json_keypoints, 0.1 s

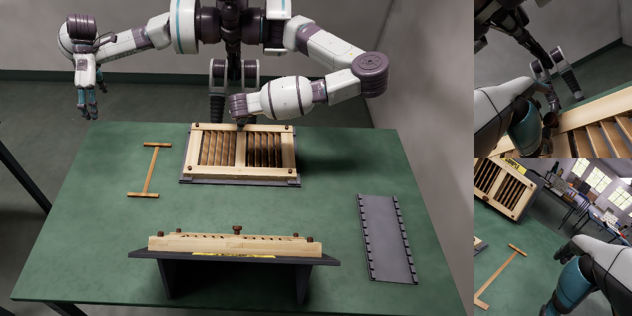R 501 -459 279, 0 0 -100, 100 0 0, 119, tips 21 -14 152, 30 130 154, 6 130 155. L 368 53 53, -4 0 -100, 98 18 -4, 5, tips 10 -40 134, 40 -75 135, 9 -56 86. Base. Camera 1401 79 1055, -64 -3 -76, -4 100 0
{"right": {"points": [501.1, -458.3, 399.1, 431.9, -458.9, 278.9, 570.9, -459.0, 279.2], "thumb": [21.3, -13.5, 151.9], "index": [29.9, 129.6, 153.6], "middle": [5.8, 130.3, 154.5]}, "left": {"points": [373.6, 53.4, 172.6, 380.6, 55.1, 52.1, 356.1, 50.6, 53.2], "thumb": [10.3, -39.7, 133.5], "index": [40.2, -74.5, 135.3], "middle": [8.8, -55.5, 86.4]}, "base": [0.0, 0.0, 0.000]}

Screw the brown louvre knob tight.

{"right": {"points": [501.3, -458.5, 399.3, 432.0, -459.0, 279.2, 571.0, -459.1, 279.5], "thumb": [21.3, -13.4, 152.0], "index": [30.0, 129.5, 153.6], "middle": [5.7, 130.2, 154.5]}, "left": {"points": [373.1, 52.3, 171.8, 381.1, 54.3, 51.4, 354.7, 49.4, 52.5], "thumb": [6.3, -37.7, 133.5], "index": [43.2, -77.5, 135.3], "middle": [8.8, -55.6, 86.6]}, "base": [-0.1, 0.0, 0.000]}
